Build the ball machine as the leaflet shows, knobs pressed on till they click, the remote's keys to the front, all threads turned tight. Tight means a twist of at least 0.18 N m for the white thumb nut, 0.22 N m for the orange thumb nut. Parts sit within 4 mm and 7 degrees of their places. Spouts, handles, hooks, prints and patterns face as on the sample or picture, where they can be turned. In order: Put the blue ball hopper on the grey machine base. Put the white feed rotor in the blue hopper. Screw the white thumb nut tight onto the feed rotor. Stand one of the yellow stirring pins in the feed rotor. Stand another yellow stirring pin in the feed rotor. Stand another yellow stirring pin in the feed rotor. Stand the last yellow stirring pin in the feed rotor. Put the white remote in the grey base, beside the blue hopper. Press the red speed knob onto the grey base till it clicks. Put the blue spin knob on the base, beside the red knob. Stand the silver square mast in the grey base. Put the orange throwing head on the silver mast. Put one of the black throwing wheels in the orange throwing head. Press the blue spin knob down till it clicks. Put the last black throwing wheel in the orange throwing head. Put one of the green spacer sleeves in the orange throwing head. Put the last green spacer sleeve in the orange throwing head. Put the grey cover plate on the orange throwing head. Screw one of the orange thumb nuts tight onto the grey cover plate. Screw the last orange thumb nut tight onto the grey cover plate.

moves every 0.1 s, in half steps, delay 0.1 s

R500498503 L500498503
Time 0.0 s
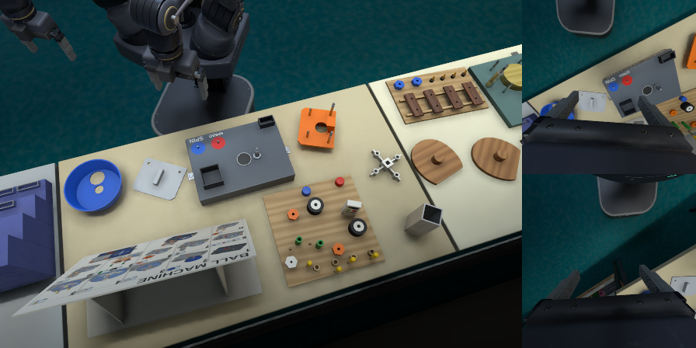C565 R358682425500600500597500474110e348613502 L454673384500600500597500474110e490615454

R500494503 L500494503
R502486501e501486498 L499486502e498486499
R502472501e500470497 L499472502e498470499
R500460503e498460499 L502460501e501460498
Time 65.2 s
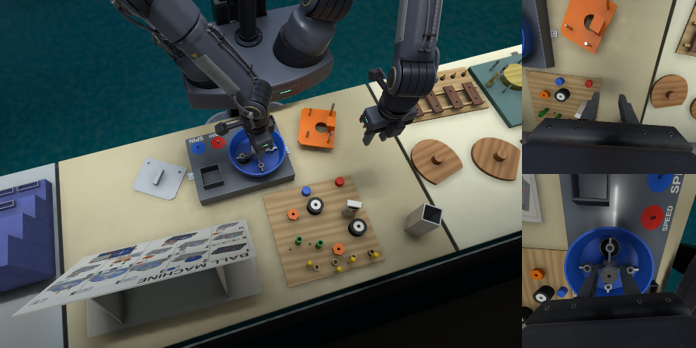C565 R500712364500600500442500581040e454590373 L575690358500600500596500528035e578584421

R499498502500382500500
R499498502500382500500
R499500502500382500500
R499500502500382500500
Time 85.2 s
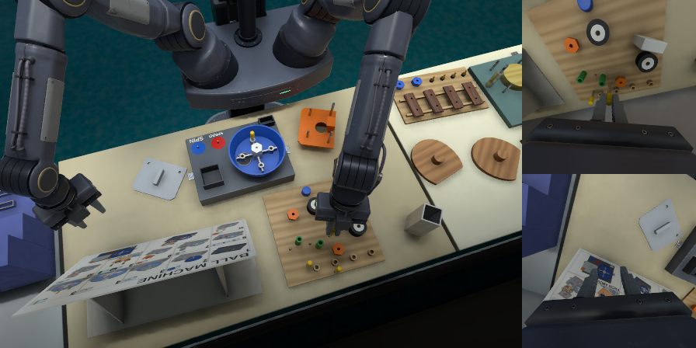C565 R405690309500600500571500570041e419595377 L542703306497597476599500487010e563606386

L425472581500516500500
L423476580500516500500e483458537
L422478582502516501500
L424482583502516501500
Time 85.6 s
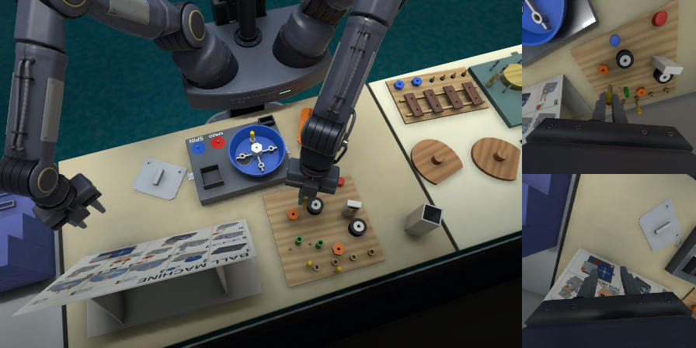C565 R405690309500600500571500570041e419595377 L526697323494597476597500475010e559595394

L423484584500516500500
L422488582500516500500
L421490583500516500500
L421494583500516500500
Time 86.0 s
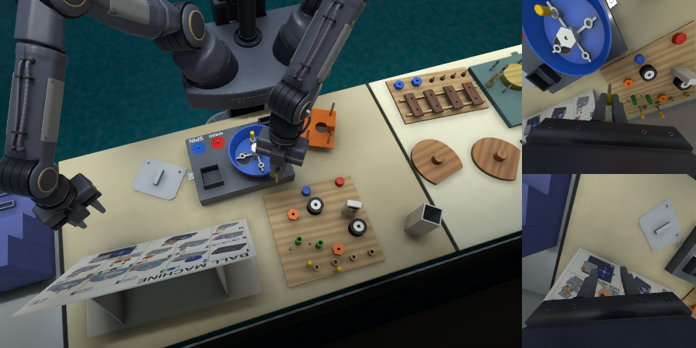C565 R405690309500600500571500570041e419595377 L508695341491597477593500464010e552589402

L423500580502516501500
L426506580502516501500
L437516568500512500500
L452524551500510500500
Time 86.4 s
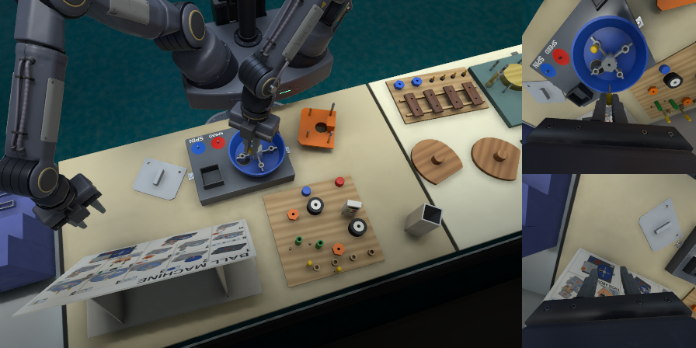C565 R405690309500600500571500570041e419595377 L493696357489597478589500454010e543586406

L477526528
L494524511
L500514503
L502504501
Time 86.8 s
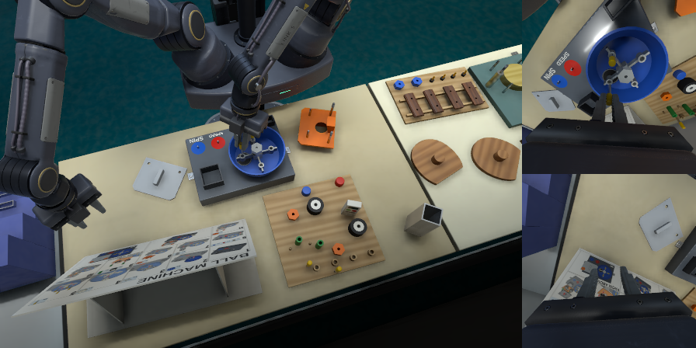C565 R405690309500600500571500570041e419595377 L490701360488597479588500452010e539587405

hold
hold
hold
hold
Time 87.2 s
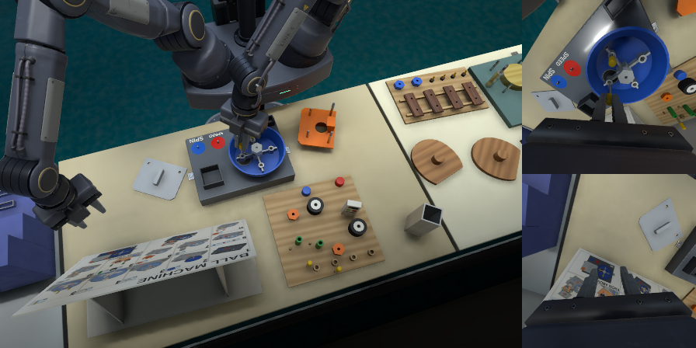C565 R405690309500600500571500570041e419595377 L490701360488597479588500452010e539587405

hold
hold
hold
hold
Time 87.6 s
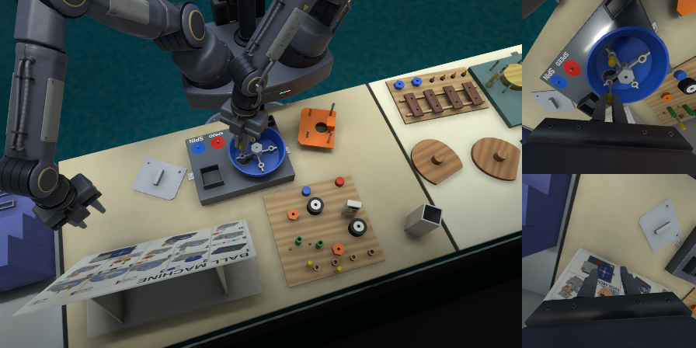C565 R405690309500600500571500570041e419595377 L490701360488597479588500452010e539587405

L500508503
L500516503
L500520503
L500518503
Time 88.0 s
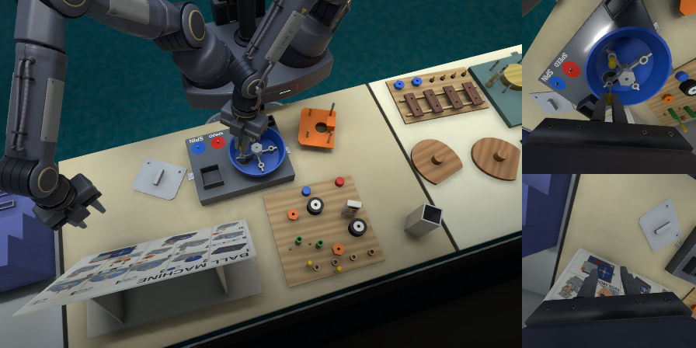C565 R405690309500600500571500570041e419595377 L490705360488597479588500452010e537588404

L502512501
hold
hold
L503514502
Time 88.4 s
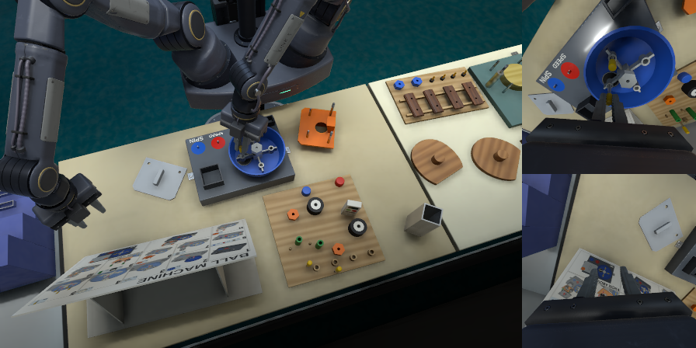C565 R405690309500600500571500570041e419595377 L489705360488597479588500452010e537588403

L502522501
L502526501
L502526501
L501528498
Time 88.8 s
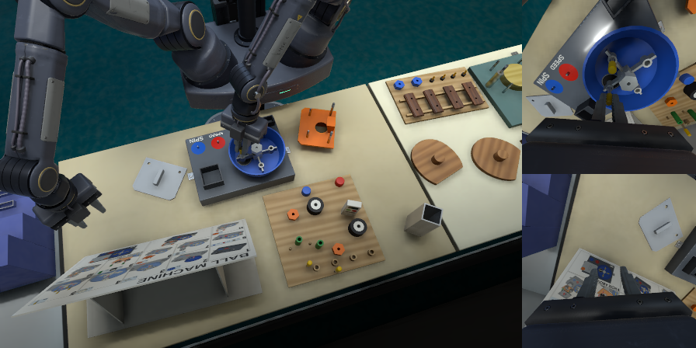C565 R405690309500600500571500570041e419595377 L489709360488597479588500452010e535590402

L501526498
L501526498
hold
hold
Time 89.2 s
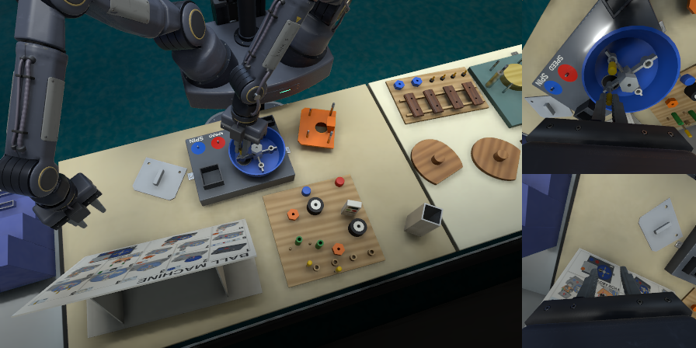C565 R405690309500600500571500570041e419595377 L489709360488597479588500452010e534590401

L502514501500500500510
L503502502
L503500502
hold
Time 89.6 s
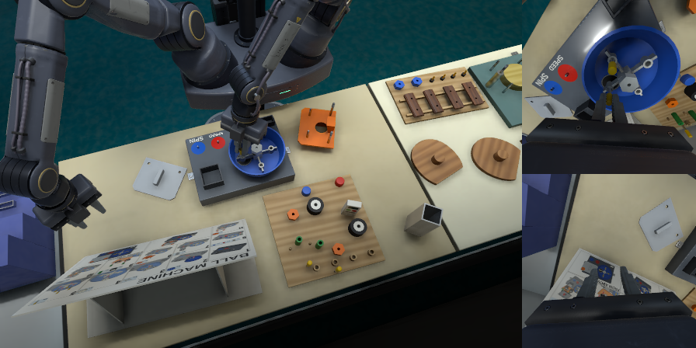C565 R405690308500600500571500570041e419595377 L489709360489597479588500452013e535590402

L503500502499500502500
L500498503
hold
L500498503
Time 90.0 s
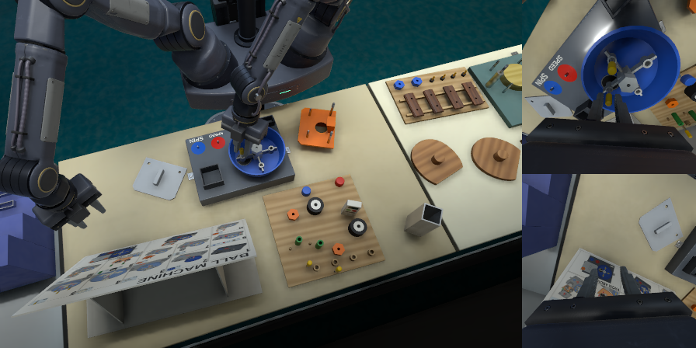C565 R405690309500600500571500570041e419595377 L490709360488597479588500452020e535590402

hold
hold
L502478501500500500505
L503458500
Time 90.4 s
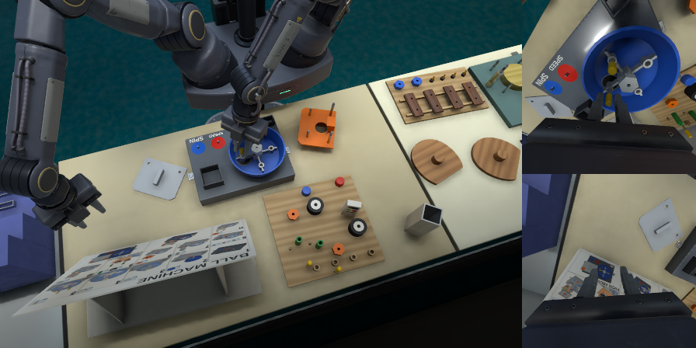C565 R405690309500600500571500570041e419595377 L490707360488597479588500452020e536589403

L513454482500498500500
L526462462500496500500
L538476436500494500500
L549486417500492500500
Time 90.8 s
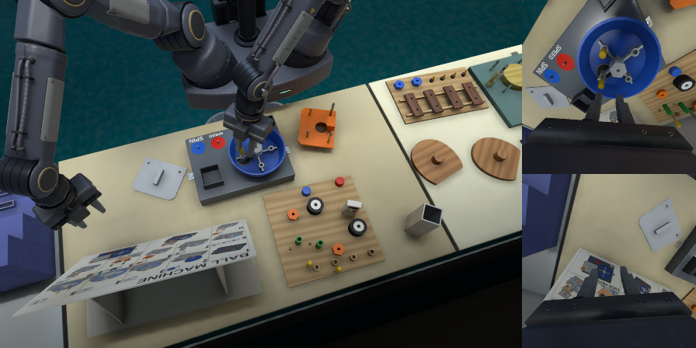C565 R405690309500600500571500570041e419595377 L494699352489597479589500454025e544588402

L557496406500492500500
L558502408500492500500
L556506407497492500500
L555508409497492500500e528542456
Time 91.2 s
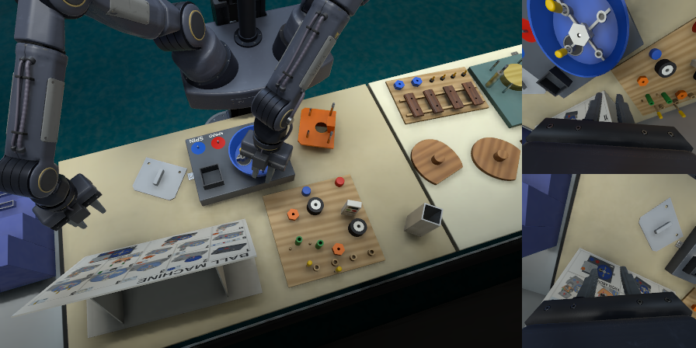C565 R405690309500600500571500570041e419595377 L506699332490597478592500460025e551595394

L558512408498490499500e527548453
L558514408500490500500e522552454
L555516409500492500500
L554518410498492499500
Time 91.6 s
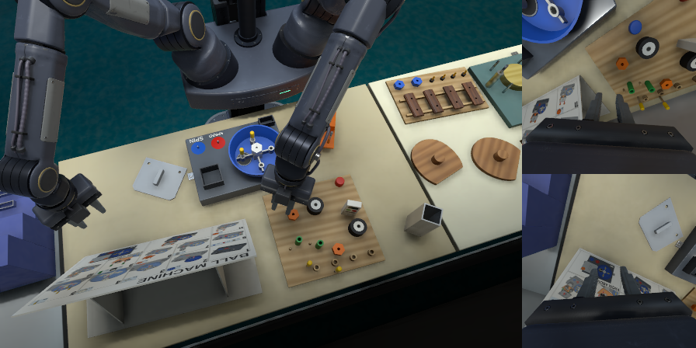C565 R405690309500600500571500570041e419595377 L518703311492597478594500466025e555606384

L555520409497492500500
L554522413497492500500
L547526423498492499500
L539526434498494499500
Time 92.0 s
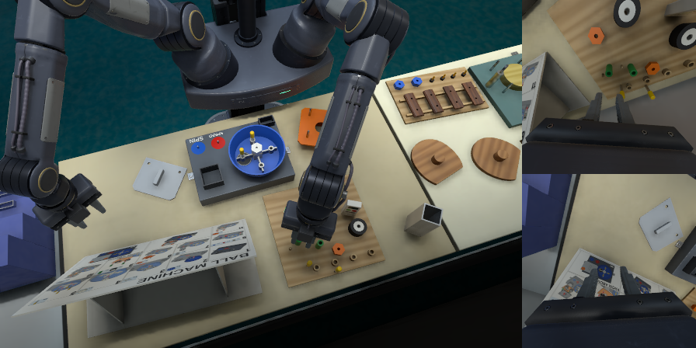C565 R405690309500600500571500570041e419595377 L529708292493597477596500472025e556621375

L525522459499496502500
L515518479
L508510493498498499500
hold
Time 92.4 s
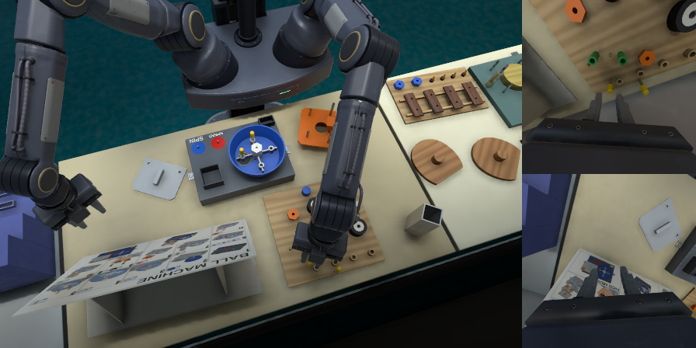C565 R405690309500600500571500570041e419595377 L533712286493597477596500474025e556629371

hold
hold
hold
hold
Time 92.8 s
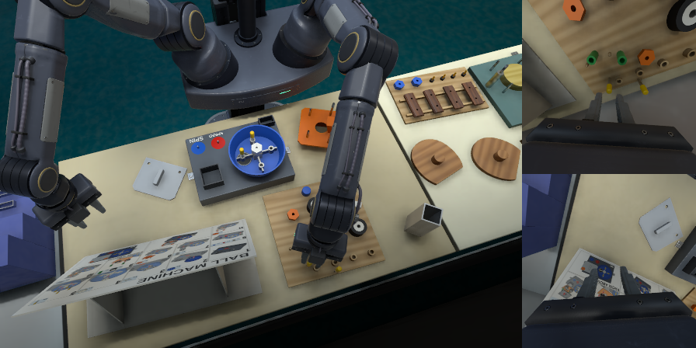C565 R405690309500600500571500570041e419595377 L533712286494597477597500474025e555629371

hold
L500516503
L500534503
L500540503
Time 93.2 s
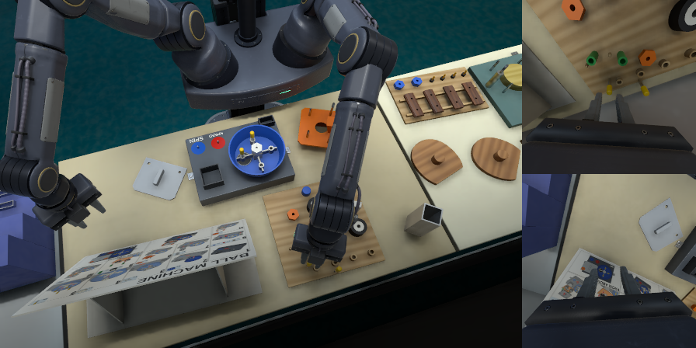C565 R405690309500600500571500570041e419595377 L533716286494597477597500474025e555631370

L502528501499500502500
L502516501
hold
L500498503
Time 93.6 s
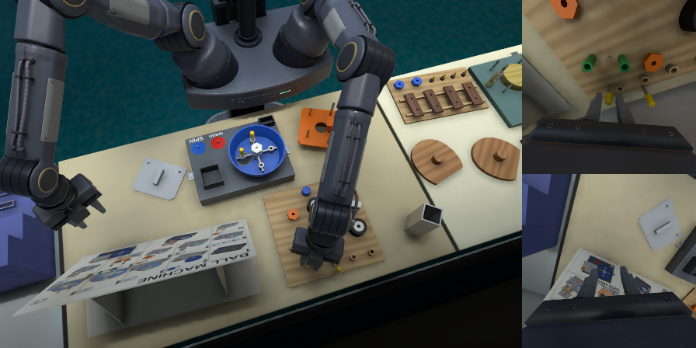C565 R405690309500600500571500570041e419595377 L533720285493597477597500474025e555634370

L502498504500500500475
hold
hold
L500498503
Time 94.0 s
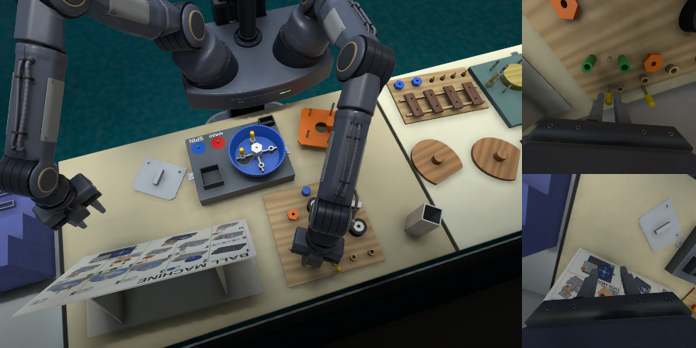C565 R405690309500600500571500570041e419595377 L533720286493597477597500474011e556633370

hold
hold
hold
hold
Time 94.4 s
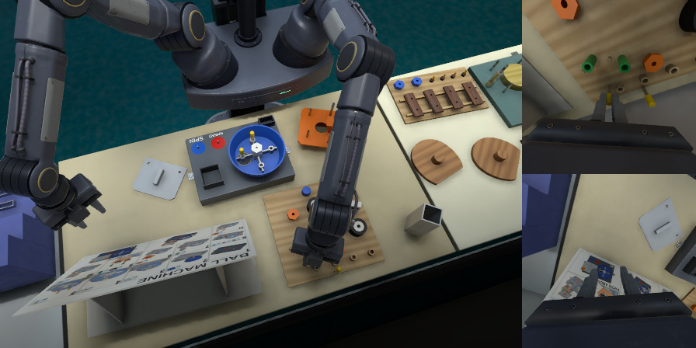C565 R405690309500600500571500570041e419595377 L533720286493597477597500474010e555633370

L501472506
L498446513
L490428537500504500500
L484428563500506500500
